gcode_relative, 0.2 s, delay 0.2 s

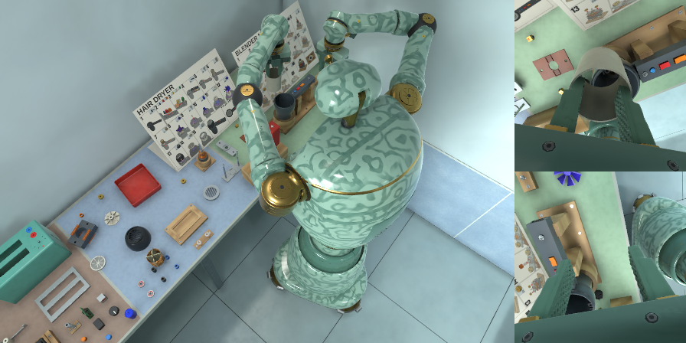R 399 -283 1046, 0 0 -100, -99 -14 0, 58. L 522 -114 1050, 0 1 -100, -50 -87 -1, 33. Base. Camera -239 529 2029, 41 -29 -86, -63 -78 -4

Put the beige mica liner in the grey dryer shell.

T2 G91 G1 X0.3 Y-0.3 Z0.2 A0.0 B0.0 C0.0 S35.1
M100 (base) -3.2 -0.5 0.0
